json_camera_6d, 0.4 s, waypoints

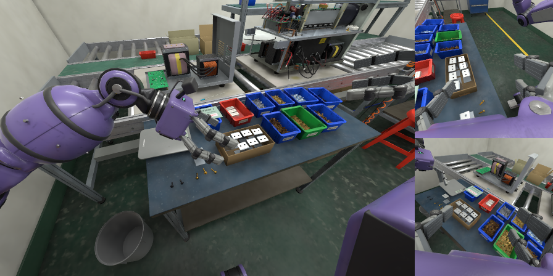R 355 -135 350, -68 -10 73, 64 -56 52, 128. L 39 -4 380, 83 38 41, 13 58 -81, 128. Camera 472, 0 -68 -74
{"right": {"position": [0.355, -0.135, 0.350], "rotation": [-0.354, -0.823, -0.444, 0.643, -0.559, 0.523], "gripper": 0.128}, "left": {"position": [0.039, -0.004, 0.380], "rotation": [0.541, -0.724, -0.428, 0.134, 0.576, -0.807], "gripper": 0.128}}

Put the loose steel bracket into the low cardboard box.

{"right": {"position": [0.355, -0.134, 0.349], "rotation": [-0.354, -0.823, -0.445, 0.643, -0.559, 0.523], "gripper": 0.128}, "left": {"position": [-0.026, -0.003, 0.464], "rotation": [0.809, -0.563, -0.168, 0.342, 0.684, -0.644], "gripper": 0.128}}
